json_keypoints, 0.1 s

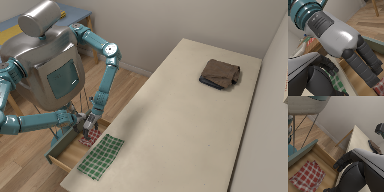R 363 -141 872, 0 -1 -100, 0 100 -1, 56, tips 15 11 124, 21 82 126, 4 83 126. L 438 -141 871, -1 -1 -100, 0 100 -1, 56, tips 15 -11 125, 21 -83 125, 4 -82 126. Base. Camera 1039 -584 1852, -36 61 -71, 86 51 0
{"right": {"points": [363.6, -139.9, 992.2, 362.9, -179.5, 872.7, 363.2, -103.0, 871.8], "thumb": [15.1, 11.2, 124.3], "index": [20.9, 82.4, 125.8], "middle": [4.1, 82.9, 125.5]}, "left": {"points": [438.3, -140.1, 991.2, 437.5, -103.0, 870.9, 437.8, -179.2, 871.5], "thumb": [14.9, -11.4, 124.8], "index": [21.0, -82.8, 125.3], "middle": [4.2, -82.4, 125.6]}, "base": [0.0, 0.0, 0.000]}

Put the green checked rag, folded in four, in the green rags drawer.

{"right": {"points": [395.8, -146.6, 995.4, 395.4, -185.8, 875.7, 395.7, -109.2, 875.1], "thumb": [15.3, 11.1, 124.3], "index": [20.9, 82.6, 125.8], "middle": [4.2, 82.8, 125.5]}, "left": {"points": [471.5, -146.5, 994.6, 470.7, -109.2, 874.2, 471.1, -185.8, 874.9], "thumb": [15.0, -11.1, 124.8], "index": [21.0, -83.1, 125.3], "middle": [4.3, -82.5, 125.6]}}
